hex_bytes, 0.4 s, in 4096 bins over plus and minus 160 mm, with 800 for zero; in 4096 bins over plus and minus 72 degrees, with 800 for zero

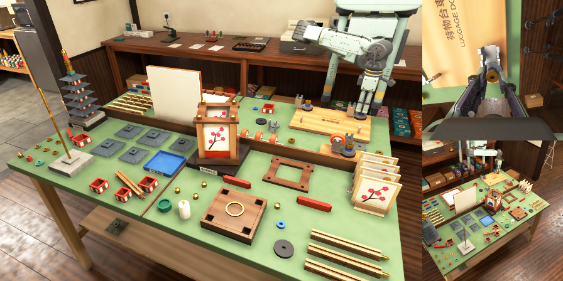R 638 569 1052, 0 100 0, 55 0 83, 23. Base. Camera 642, -3 56 83, 100 5 0

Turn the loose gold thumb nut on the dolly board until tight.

8008008007FC806552AE2800800800
